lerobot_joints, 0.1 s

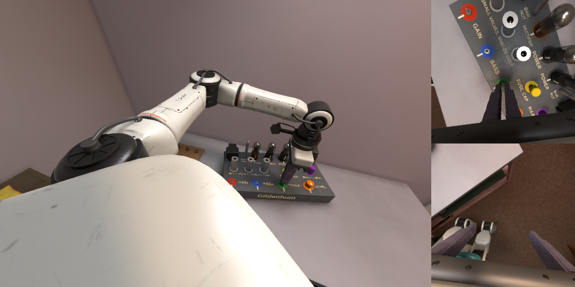R joints 110 63 -77 123 -65 110 -114, 330 -260 1092, 0 0 -100, 0 -100 0, 128. L joints 93 47 -99 96 -89 83 2, 487 239 899, 1 0 -100, 74 67 0, 9. Torso joints 358. Base. Head 62 40. Camera 110 75 1337, 36 68 -64, 88 -47 0
{"right_j1.pos": 109.9, "right_j2.pos": 62.6, "right_j3.pos": -77.1, "right_j4.pos": 122.8, "right_j5.pos": -64.5, "right_j6.pos": 109.8, "right_j7.pos": -114.2, "right_grip.pos": 100, "left_j1.pos": 93.4, "left_j2.pos": 46.6, "left_j3.pos": -99.1, "left_j4.pos": 96.3, "left_j5.pos": -88.6, "left_j6.pos": 82.9, "left_j7.pos": 1.7, "left_grip.pos": 7, "t1.pos": 358.3, "forward.pos": 0.0, "left.pos": 0.0, "turn_left.pos": 0.0, "pan.pos": 62.0, "tilt.pos": 40.0}

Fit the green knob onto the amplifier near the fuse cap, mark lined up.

{"right_j1.pos": 109.9, "right_j2.pos": 62.6, "right_j3.pos": -77.2, "right_j4.pos": 122.8, "right_j5.pos": -64.6, "right_j6.pos": 109.8, "right_j7.pos": -114.2, "right_grip.pos": 100, "left_j1.pos": 92.7, "left_j2.pos": 46.5, "left_j3.pos": -99.3, "left_j4.pos": 96.2, "left_j5.pos": -89.1, "left_j6.pos": 82.2, "left_j7.pos": 1.7, "left_grip.pos": 7, "t1.pos": 358.3, "forward.pos": 0.0, "left.pos": 0.0, "turn_left.pos": 0.0, "pan.pos": 62.0, "tilt.pos": 40.0}
